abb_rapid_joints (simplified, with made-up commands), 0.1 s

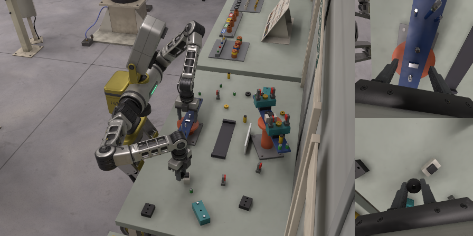R joints 127 80 -120 116 -82 93 -129, 361 -370 945, 1 0 -100, 29 96 0, 30. L joints 137 7 -118 119 -51 56 -2, 284 -5 953, 0 0 -100, 100 0 0, 72. Torso joints 347. Base. Camera 743 -1414 2206, -26 72 -64, 95 30 -5
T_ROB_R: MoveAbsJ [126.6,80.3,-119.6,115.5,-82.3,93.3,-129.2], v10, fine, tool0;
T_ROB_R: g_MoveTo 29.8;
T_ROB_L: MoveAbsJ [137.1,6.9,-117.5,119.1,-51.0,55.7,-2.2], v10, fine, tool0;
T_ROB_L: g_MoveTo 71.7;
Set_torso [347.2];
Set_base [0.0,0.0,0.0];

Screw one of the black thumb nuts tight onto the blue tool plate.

T_ROB_R: MoveAbsJ [127.0,71.6,-116.9,118.6,-76.2,92.2,-130.0], v400, fine, tool0;
T_ROB_R: g_MoveTo 20.0;
T_ROB_L: MoveAbsJ [137.7,10.3,-116.3,116.2,-48.9,61.0,-6.6], v200, fine, tool0;
Set_torso [346.3];
